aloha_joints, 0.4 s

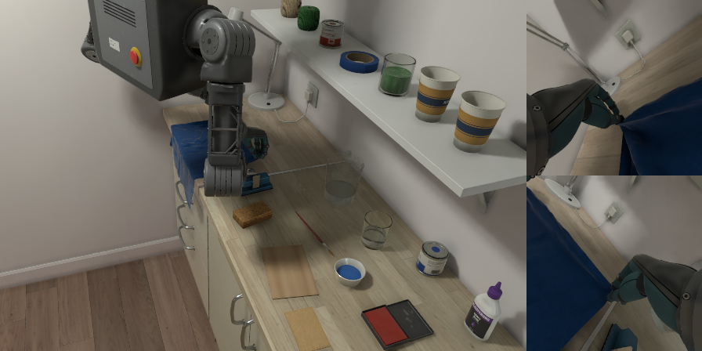R joints -15 16 -48 111 -46 -68 58, 343 -61 69, 19 -16 -97, 98 -1 19, 0, tips 16 42 126, 21 54 127, 4 48 126, -12 47 122. L joints 4 49 -47 104 -21 -43 72, 480 270 58, 29 11 -95, -96 7 -28, 0, tips 18 -47 123, 21 -63 125, 4 -51 125, -13 -53 121. Torso joints 582. Base. Camera -646 -1049 958, 59 57 -57, 72 -69 6
[0.066, 0.857, -0.817, 1.809, -0.364, -0.756, 1.251, 0.00, 0.018, -0.047, 0.123, 0.021, -0.063, 0.125, 0.004, -0.051, 0.125, -0.013, -0.053, 0.121, -0.263, 0.271, -0.836, 1.943, -0.801, -1.182, 1.008, 0.00, 0.016, 0.042, 0.126, 0.021, 0.054, 0.127, 0.004, 0.048, 0.126, -0.012, 0.047, 0.122, 0.582, 0.000, 0.000, 0.000]

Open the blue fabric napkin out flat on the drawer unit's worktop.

[0.172, 0.704, -0.825, 1.622, -0.412, -0.682, 1.223, 0.00, 0.015, -0.048, 0.123, 0.021, -0.062, 0.125, 0.004, -0.050, 0.124, -0.013, -0.053, 0.121, -0.165, 0.295, -0.771, 1.863, -0.689, -1.093, 0.986, 0.00, 0.017, 0.059, 0.120, 0.021, 0.042, 0.122, 0.005, 0.043, 0.123, -0.012, 0.047, 0.122, 0.583, 0.000, 0.000, 0.000]
